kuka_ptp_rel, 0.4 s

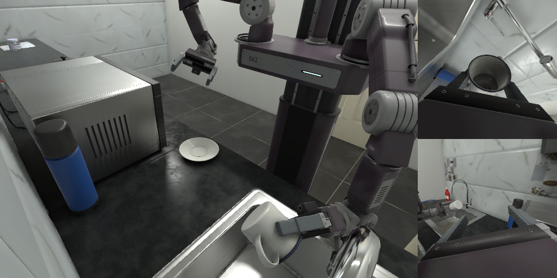R joints 70 68 139 80 80 -46, 343 -222 1087, 83 56 -7, 55 -77 32, 110. L joints 31 114 60 125 100 122, 552 238 934, 88 -41 24, 0 50 86, 81. Torso joints 802. Camera 821 336 1329, -59 -58 -56, -71 70 1

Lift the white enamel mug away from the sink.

R: PTP_REL {A1 0.09, A2 0.44, A3 -1.27, A4 -0.36, A5 -0.77, A6 1.02}
R: GRIP(70.0)
L: PTP_REL {A1 -2.67, A2 -1.59, A3 0.75, A4 -1.81, A5 -1.34, A6 -3.77}
L: GRIP(70.2)
